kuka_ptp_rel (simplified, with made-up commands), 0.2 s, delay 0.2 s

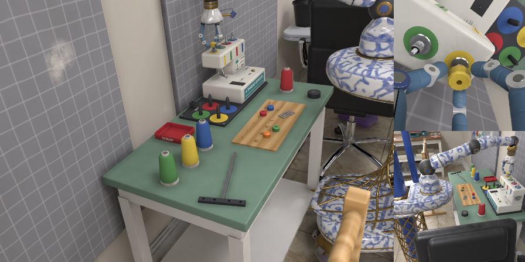R joints -2 66 26 33 -24 83 -77, 698 105 998, 1 1 -100, -5 100 1, 33, tips 0 -24 147, 21 12 147, -21 12 146. Torso joints 586. Base. Camera -97 1457 1470, 49 -71 -50, -85 -52 -10

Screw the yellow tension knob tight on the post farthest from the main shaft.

PTP_REL {A1 0.85, A2 0.05, A3 2.83, A4 0.66, A5 -2.38, A6 -0.17, A7 -24.83}
